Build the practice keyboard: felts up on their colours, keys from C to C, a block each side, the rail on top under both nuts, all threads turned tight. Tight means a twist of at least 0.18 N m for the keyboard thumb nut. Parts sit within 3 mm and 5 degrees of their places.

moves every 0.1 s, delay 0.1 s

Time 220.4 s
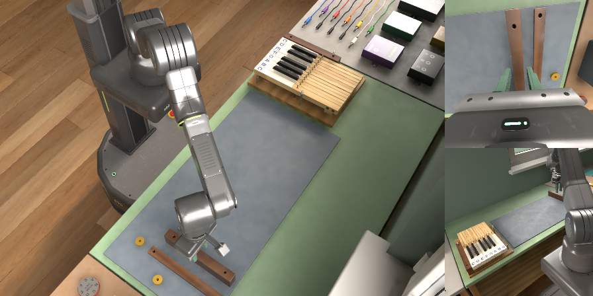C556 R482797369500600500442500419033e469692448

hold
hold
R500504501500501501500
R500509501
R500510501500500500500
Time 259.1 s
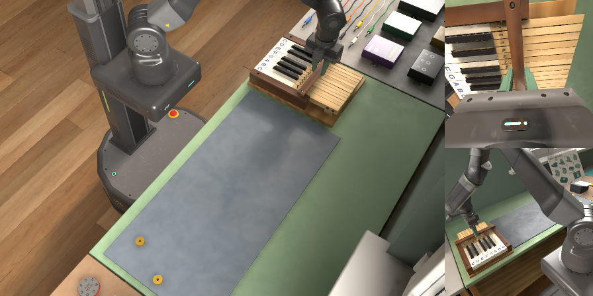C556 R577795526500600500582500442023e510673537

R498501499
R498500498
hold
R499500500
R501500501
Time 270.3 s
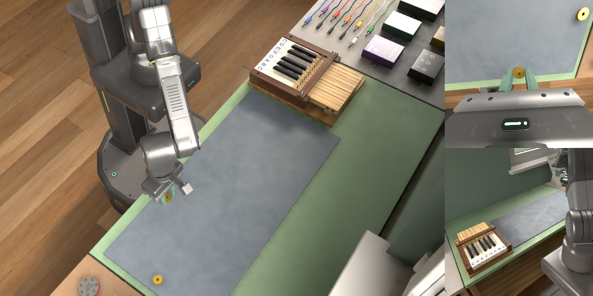C556 R462788406499600499445499417025e457666471

R535499540500475500500
R535499540500474500500
R536499540500474500500
R536499540500474499500
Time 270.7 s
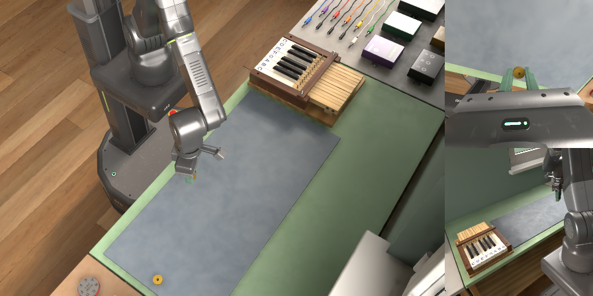C556 R480788425499600499486499401025e465660485

R535499540501474499500
R535499539501475500500
R536499539500475500500
R536499540500475499500
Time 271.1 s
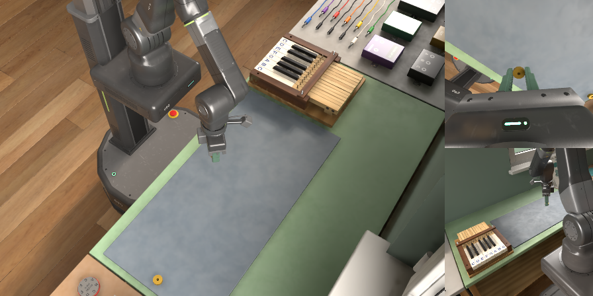C556 R496788443499600499526499404025e471657495

R535499540501474499500
R535500539501474499500
R536500539500475500500
R536499539500475500500
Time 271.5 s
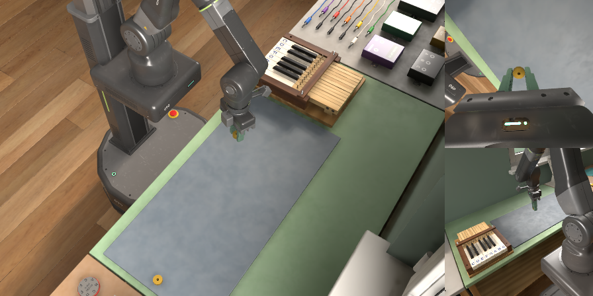C556 R512788460500600499562500421025e477656505

R536499539501474499500
R536499539501474499500
R535499539500475499500
R535499539500475499500
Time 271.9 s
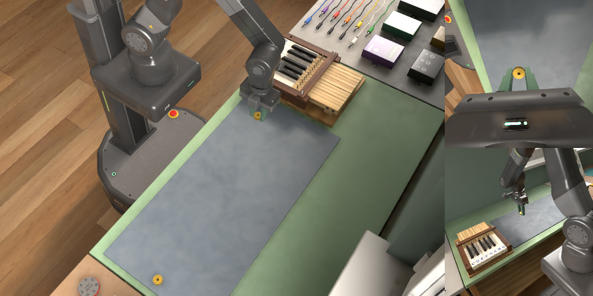C556 R528788478500600499588499452025e483657514

R536499539501474500500
R536500539501474500500
R536500539501475499500
R536499539501475499500
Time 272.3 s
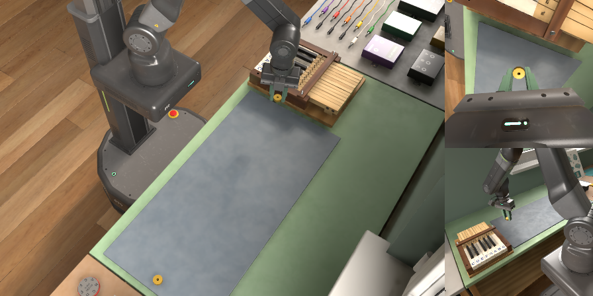C556 R544788495500600500599500490025e490659522

R536499539500475500500
R535499539500474500500
R535500538501474500500
R535499538501475499500
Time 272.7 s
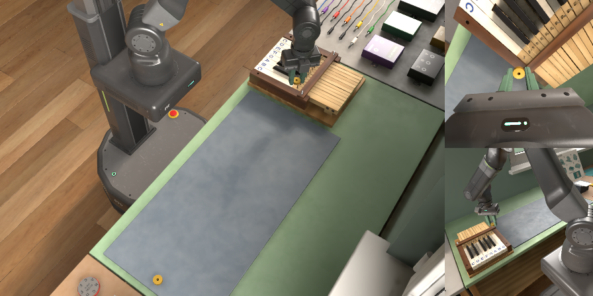C556 R560788513500600500595500530025e498663530

R535499539501475499500
R535499539501474500500
R535499538500476500500
R534499538500486499500
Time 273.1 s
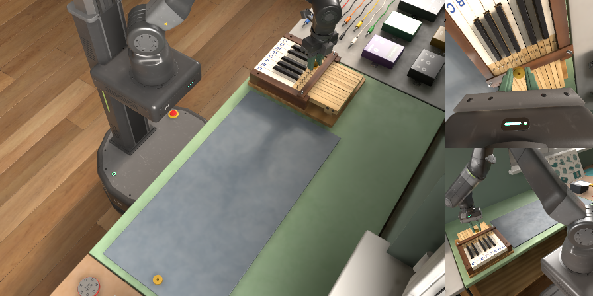C556 R577788530499600500577500564025e506670539

R533499537501495499500
R529499532
R523500526
R516503519
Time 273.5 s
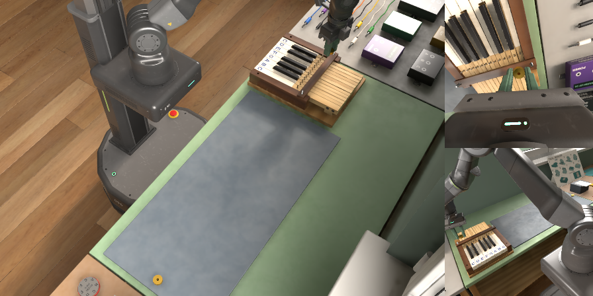C556 R589788543500600501574500567025e512675545

R511506513
R505504506
hold
R499498500
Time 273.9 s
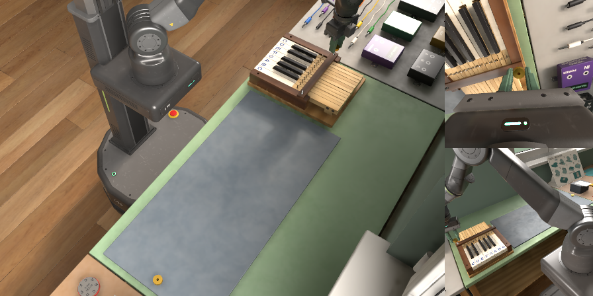C556 R593790548500600501574499567025e516680548

hold
hold
R499501499
R499502499
R499503499499500500500
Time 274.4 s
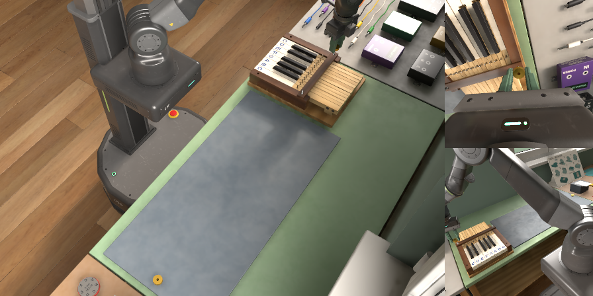C556 R593791548500600501574499567025e516680548

R499503499
R498502500
R498500499
hold
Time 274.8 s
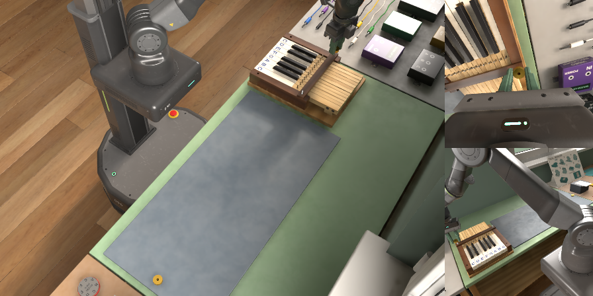C556 R593792548500600500574500567025e517681548

R500500500
R500500501
hold
R499500501
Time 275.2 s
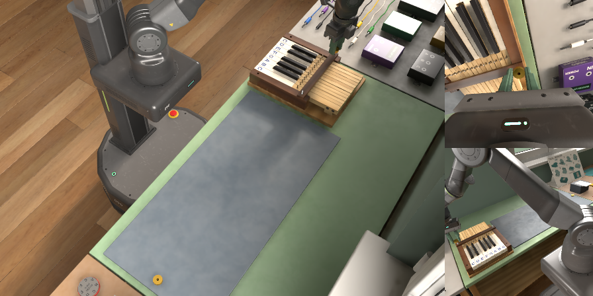C556 R593792548500600500574500567025e517681548

R498500501
hold
R499500500
R499502500
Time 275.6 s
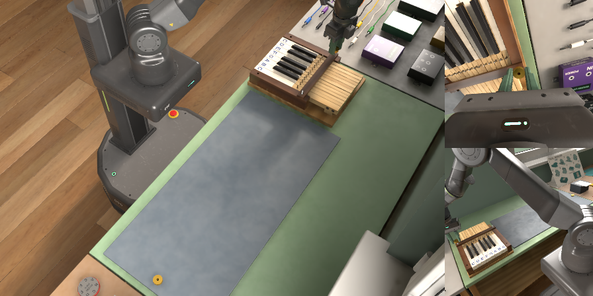C556 R593792548500600500574500567025e517681548

R499503500
R500503500
R500502500
hold
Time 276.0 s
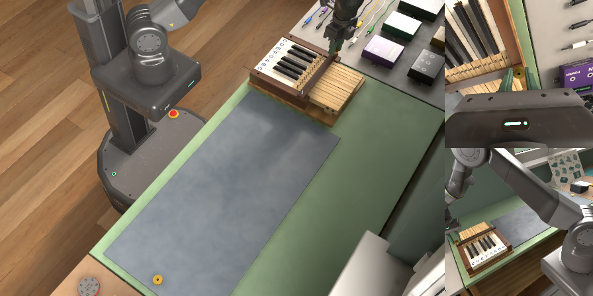C556 R593794548500600500574500567025e518682549

R500501500
R500502500
R500502500
hold
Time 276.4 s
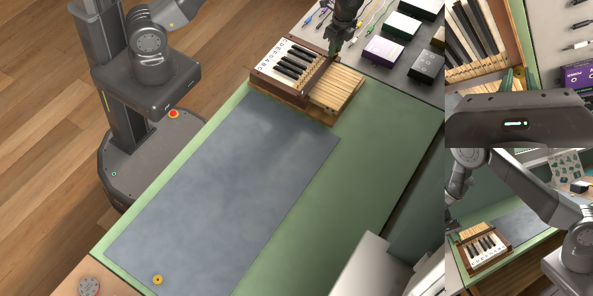C556 R593795548499600500574501567025e518682549

hold
R500500501501523499500
R500500501501546499500
R500500500500553499500
R500500500500554499500
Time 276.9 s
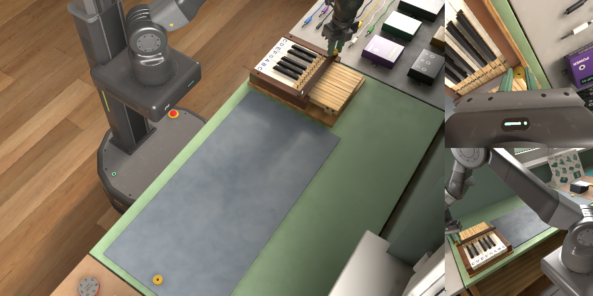C556 R593795548500600500596500529025e518682549

R500500500500554499500
R500500500500554499500
R500500500500555499500
R500500500500555499500
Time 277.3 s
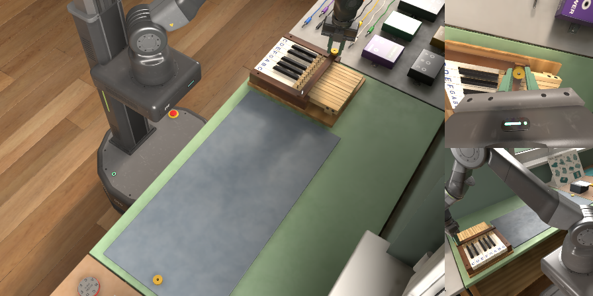C556 R593795548500600500586500449025e518682549

R500500500500554499500
R500500500500554499500
R500500500500555499500
R500500500500555499500
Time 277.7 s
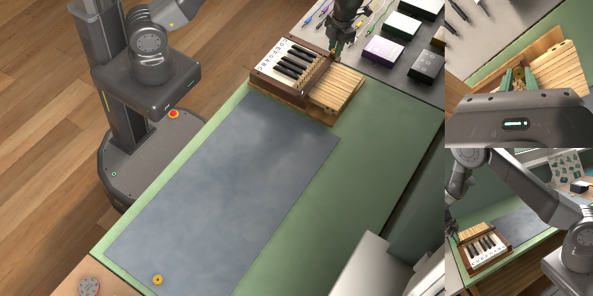C556 R593795548500600499520499402025e518682549

R500500500500554499500
R500500500500554500500
R500499500500554500500
R500499500500554499500
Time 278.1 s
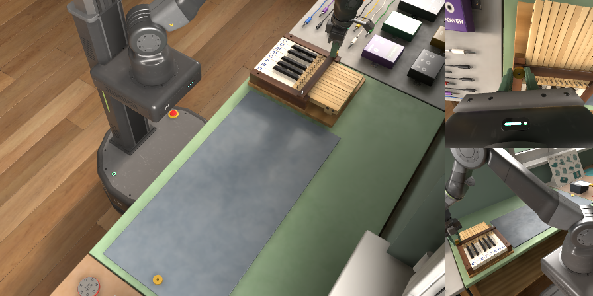C556 R593795548499600499441499419025e518682549

R500499500500554499500
R500499501500555499500
R500499501500555499500
R500499501500554499500
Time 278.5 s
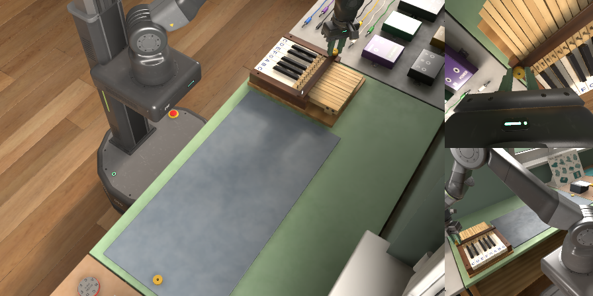C556 R593795548499600499401499489025e518682549

R500499501500554499500
R500499500500554499500
R500499500500555499500
R500499501500551499510
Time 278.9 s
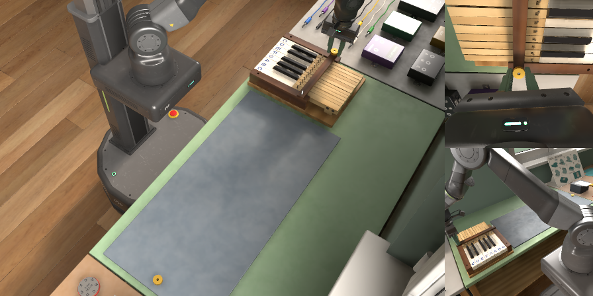C556 R593795548499600500424499565025e518682549

R500499501500531499509
R500499501500511499500
hold
R499499499500496500500
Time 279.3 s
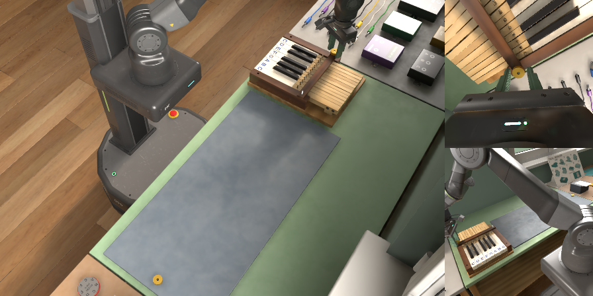C556 R593795548499600500455500589034e518682549

R499499499500477500500
R499499499500458500500
R498499500500449500500
R499499500500448500500
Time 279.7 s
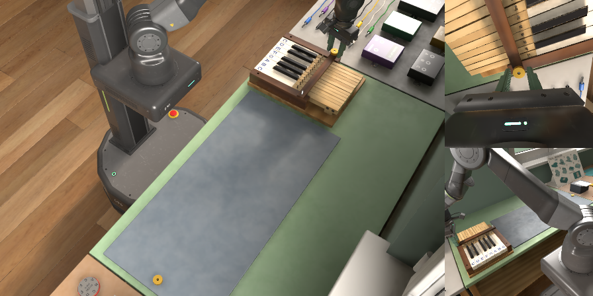C556 R593795548499600500421500561034e518682549

R499499500500448500500
R499499500501447500500
R499499500501447500500
R499499499500448500500
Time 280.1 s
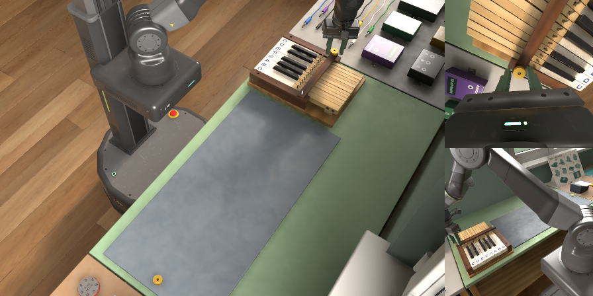C556 R593795548499600500401499484034e518682549

R499499500500448500500
R499499500500447500500
R499499500500447500500
R498499500500448500500
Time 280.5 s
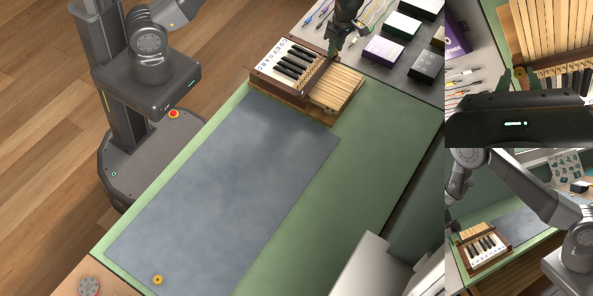C556 R593795548500600499444499417034e518682549

R498499500500448500500
R499499499500447500500
R499499499500447500500
R499499500500448500500
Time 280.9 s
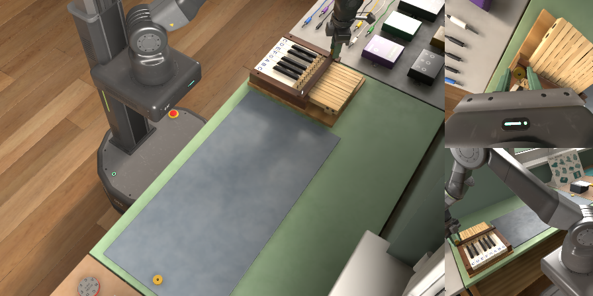C556 R593795548500600500521500402034e518682549

R499499500500448500500
R499499500500447500500
R499499500500447500500
R499499500500448500500
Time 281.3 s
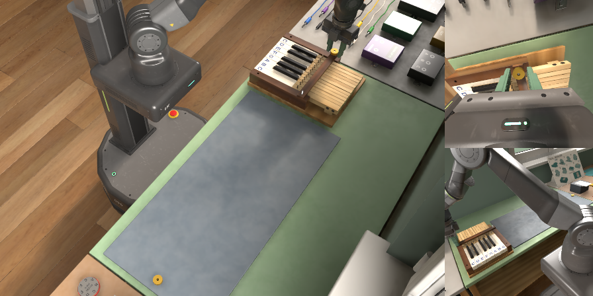C556 R593795548500600500586500449034e518682549

R498499500500448500500
R498499500500447499500
R499498500500447499500
R499498500500448500500
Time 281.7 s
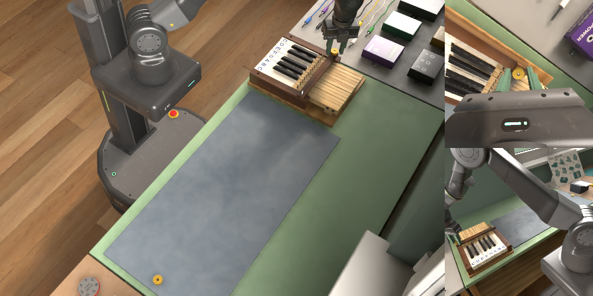C556 R593795548501600500596499527034e518682549

R499499500500448500500
R499500499500449500500
R499499499500458500500
R499499500500470500500
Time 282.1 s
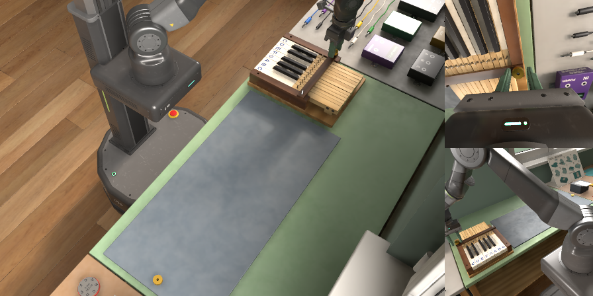C556 R593795548500600500550500587034e518682548

R499499500500484500500
hold
hold
R499499500500500500466
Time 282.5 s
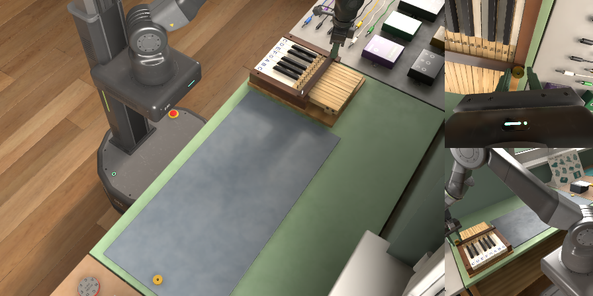C556 R593795548500600500531500595034e518682548

R499498500
hold
hold
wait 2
R499498501500522499500
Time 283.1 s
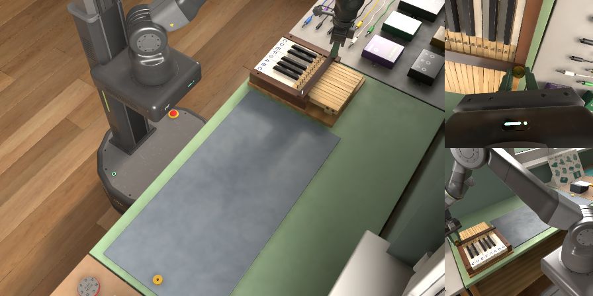C556 R593795548499600500531500595025e518682548

R499498501500544499500
R499498501500551499500
R499498501500551499500
R499498501501551500500
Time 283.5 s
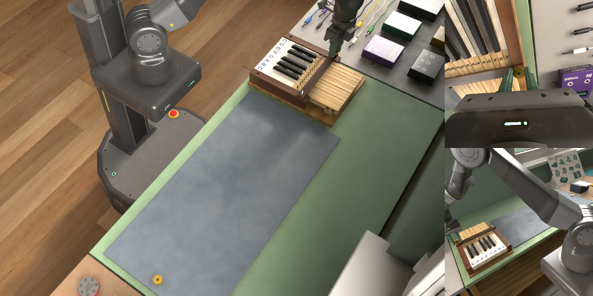C556 R593795547500600500580500560025e518682549

R500498501501552500500
R500498501500552499500
R500498502500551499500
R500498502501551499500
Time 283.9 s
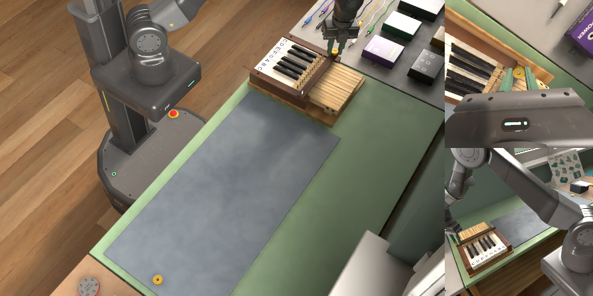C556 R593795547500600499599500485025e518682549

R500498502501552499500
R501498501500552499500
R501498501500552499500
R501498501500551499500
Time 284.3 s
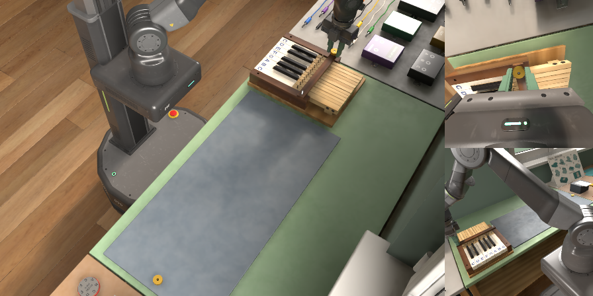C556 R593795548500600499559500420025e518682549

R501498501500551499500
R501498501500552499500
R501498501500552499500
R501498500500551498500
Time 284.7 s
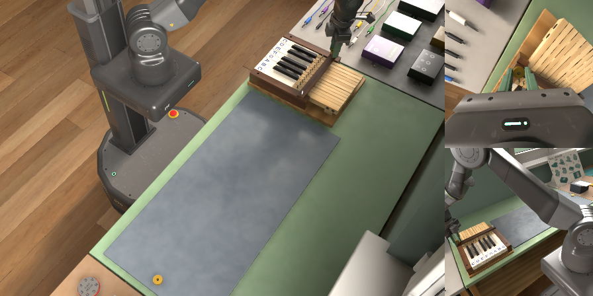C556 R593795548499600499495499400025e518682549

R501498500500551498500
R501498500500552499500
R501498500500552499500
R501498500500552499500
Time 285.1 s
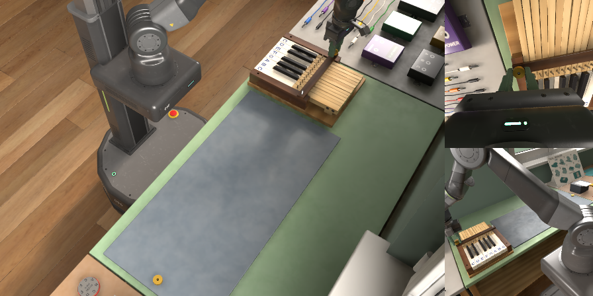C556 R593795548499600499419499441025e518682549

R501498500500551499500
R500497500500551499500
R500497500500552499500
R500497500500552499500
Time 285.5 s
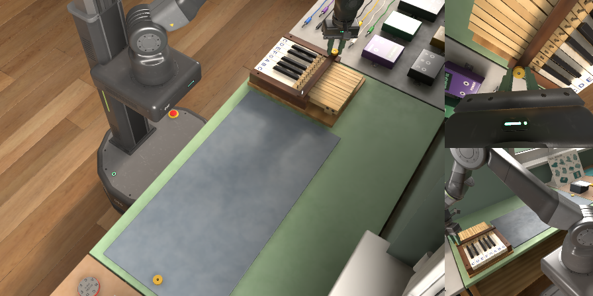C556 R593795548499600500401499515025e518682549

R500497500500551499500
R500497500500551499500
R500497500500547500510
R499497500500529500509
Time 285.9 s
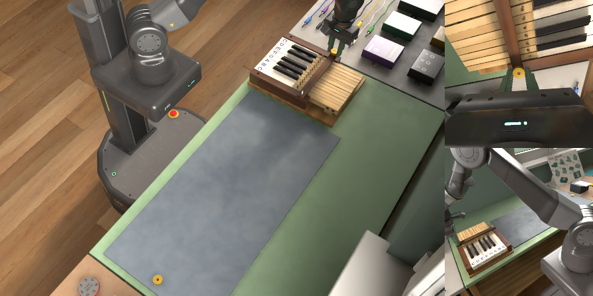C556 R593795548499600500441499581025e518682548

hold
hold
R499499500500496500500
R499500500500478500500
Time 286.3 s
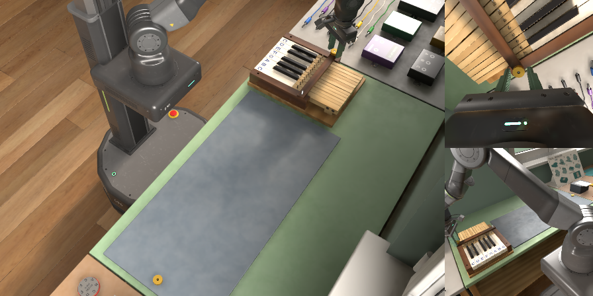C556 R593795548499600500454500589034e518682548

R499500499500457500500
R498499499500449500500
R499499500500448500500
R499499500500447500500
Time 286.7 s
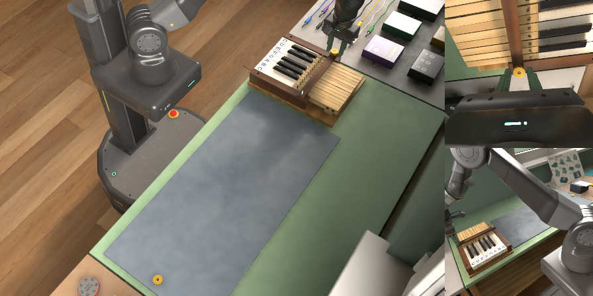C556 R593795548499600500410499545034e518682549

R499499500500447500500
R499499500500448500500
R499499500500448500500
R498499500500447500500
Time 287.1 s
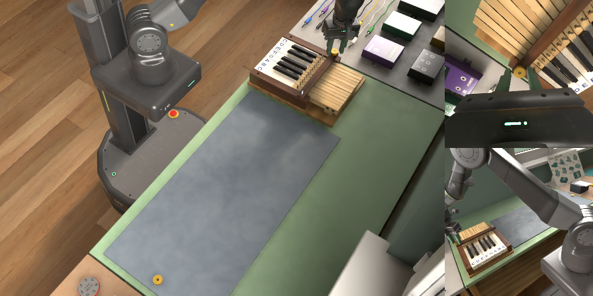C556 R593795548500600499406499466034e518682549

R498499500500447500500
R499499499500448500500
R499499499500448500500
R499499500500447500500
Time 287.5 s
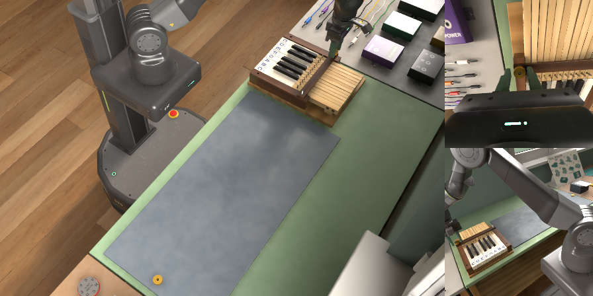C556 R593795548500600499461499408034e518682549

R499499500500447500500
R499499500500448500500
R499499500500448500500
R499499500500447500500
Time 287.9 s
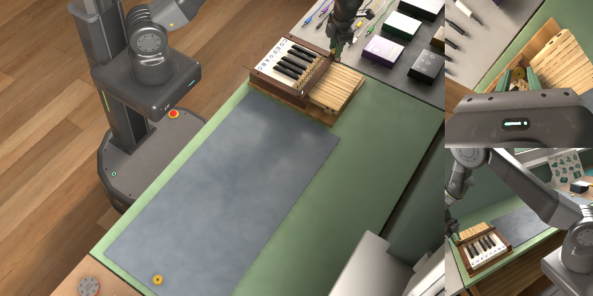C556 R593795548501600500540500408034e518682549

R499499500500447500500
R498499500500448500500
R498499500500448500500
R499499499500447500500
